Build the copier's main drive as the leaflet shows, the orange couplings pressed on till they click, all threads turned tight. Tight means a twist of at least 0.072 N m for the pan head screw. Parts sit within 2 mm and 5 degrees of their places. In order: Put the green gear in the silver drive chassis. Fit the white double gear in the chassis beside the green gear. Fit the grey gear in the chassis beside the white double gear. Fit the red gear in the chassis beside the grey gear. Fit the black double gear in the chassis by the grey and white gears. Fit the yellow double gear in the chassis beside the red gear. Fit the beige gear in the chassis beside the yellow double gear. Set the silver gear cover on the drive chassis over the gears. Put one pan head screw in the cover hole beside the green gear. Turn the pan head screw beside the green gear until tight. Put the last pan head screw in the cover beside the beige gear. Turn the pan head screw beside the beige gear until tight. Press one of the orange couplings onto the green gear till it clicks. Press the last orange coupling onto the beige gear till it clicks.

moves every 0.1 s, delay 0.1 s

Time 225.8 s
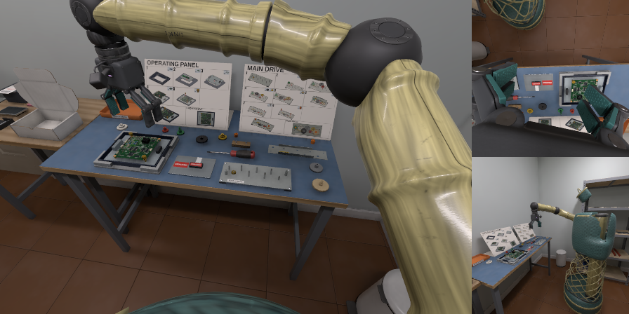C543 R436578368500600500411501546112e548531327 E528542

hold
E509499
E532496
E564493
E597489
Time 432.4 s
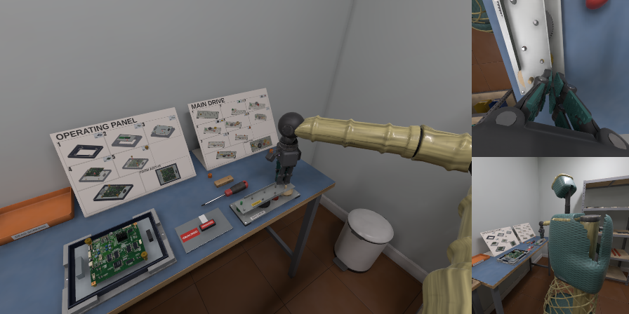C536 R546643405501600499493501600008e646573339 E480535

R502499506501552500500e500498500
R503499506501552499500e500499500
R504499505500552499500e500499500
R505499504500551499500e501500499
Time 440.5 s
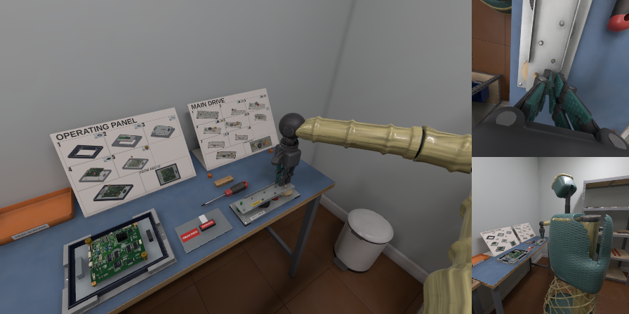C536 R546643404501600499457501590008e646573339 E480535

R499500506500548499500e498503503
R500500506500552499500
R502500506501552500500
R503500506501551500500
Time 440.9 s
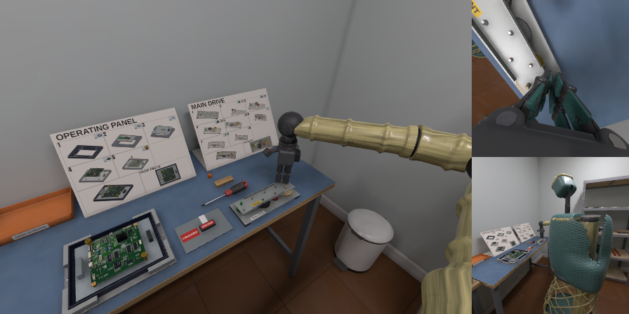C536 R546643407501600498529501596008e645573340 E480535

R504500505501551499500
R505500504500552499500
R506500503500552499500e502502498
R505500502501551499500e502503498
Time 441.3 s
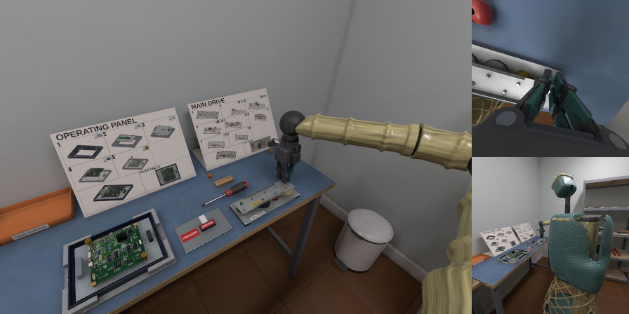C536 R548643409500600498589500546008e645572340 E480535

R505500501501551499500e503501497
R506500500500551499500e503500497
R506500498500551499500e504501496
R505500497500551499500
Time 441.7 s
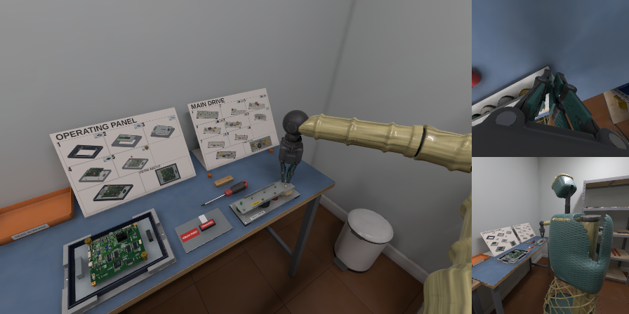C536 R551643409501600499595499470008e646573339 E480535

R504500496500547499500
R503500496500540499500
R501500497500528500500
R500500499500513500500
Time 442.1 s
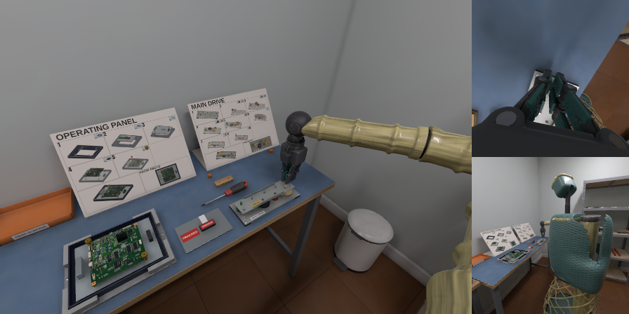C536 R553643408501600499557499418008e648573337 E480535

hold
hold
R497499502500483500510
R497498503500465500505
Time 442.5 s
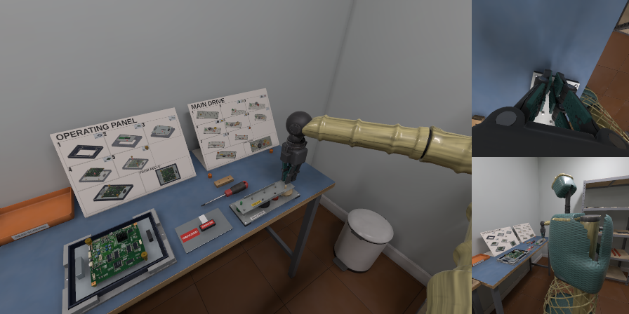C536 R553643408501600499555499416008e648573336 E480535

R496499503500455500500e496501504
R495499503500451500500e497503504
R493500502500449500500e496502505
R492500501500449500500e497500504
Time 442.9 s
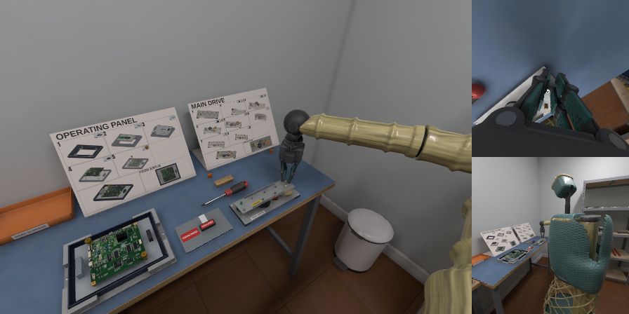C536 R551642409501600499596499471013e647573338 E480535

R493500499500449500500
R493499498500448500500
R493499497500448501500
R493499496500449501500
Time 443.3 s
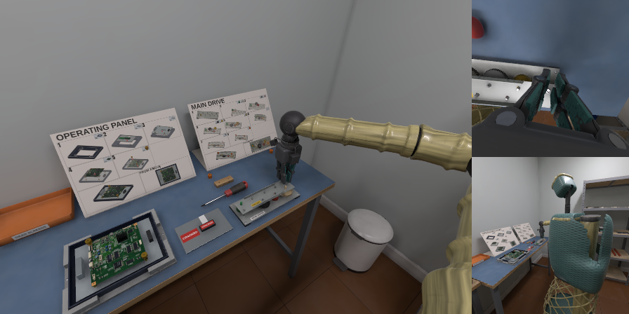C536 R548643409501600499588499548013e645573340 E480535

R495499495500449500500e499502501
R497499494500448500500e500504500
R497500494500448500500
R498500493500449500500
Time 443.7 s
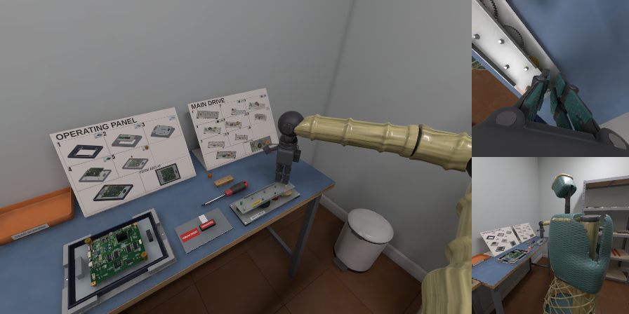C536 R546642407501600499527501596013e645573340 E480535

R500499493500450500500
R501499494500456500500
R501500495500464500500
R500501497499478500500
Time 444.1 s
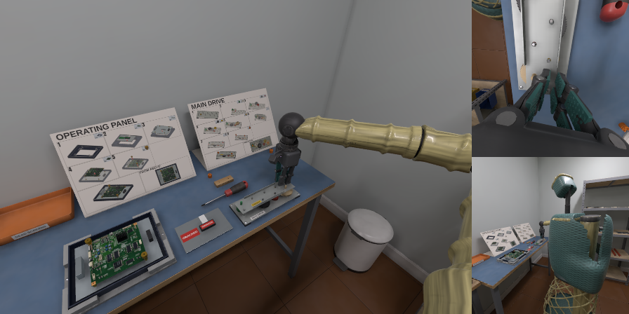C536 R546642404501600500458501591013e646573339 E480535

R500501499499493500487
R499500502500513500500e498504502
R499500504500531500500
R499500505500542500500
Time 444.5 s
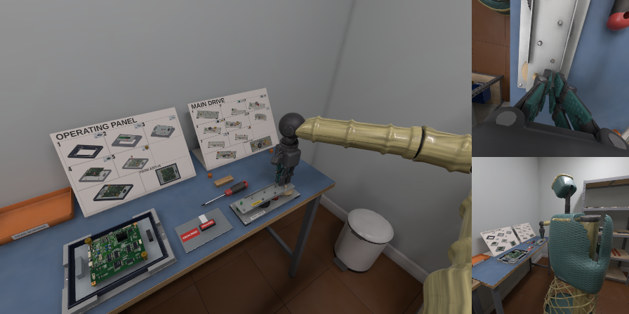C536 R546642404501600499460502592008e646573339 E480535

R499500506501549500500
R501500506501552499500
R502500506500552499500e500501501
R503500505500552499500e501504500
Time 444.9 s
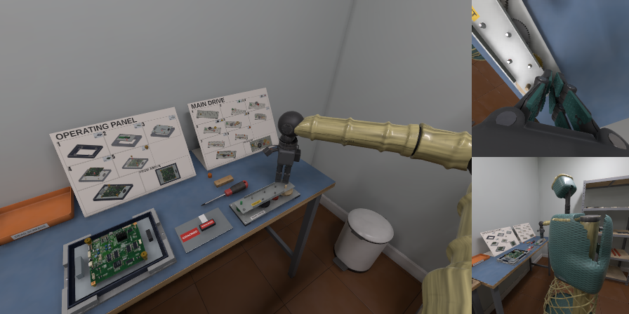C536 R546642407501600499533501595008e645572340 E480535

R504499505501551499500
R505499504501551499500
R506499502501551499500
R506499502501551499500
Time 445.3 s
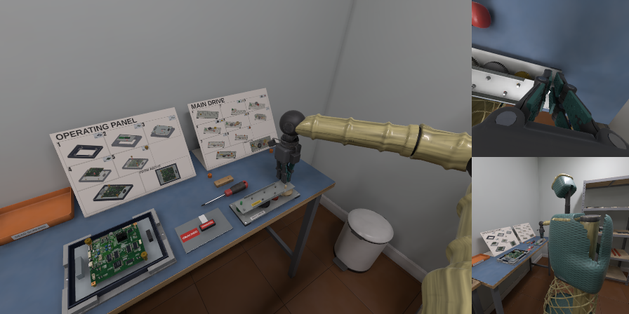C536 R548643409501600499590500543008e645573340 E480535

R506499500500551499500
R506499499500551499500e504501496
R505499498500552499500e503503497
R505499497500552499500e504502496
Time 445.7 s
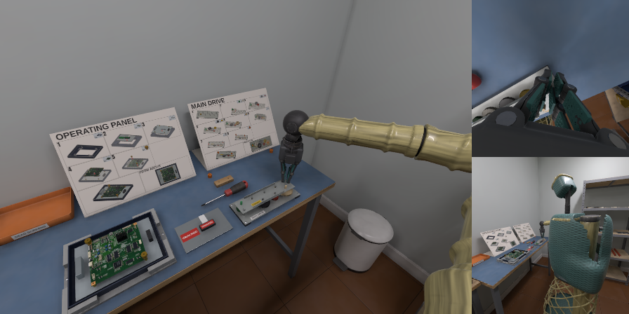C536 R551643409501600499594499467008e647572338 E480535

R504499496500546500500
R502499496500537500500
R501499497500524499500
R500499499500510499500
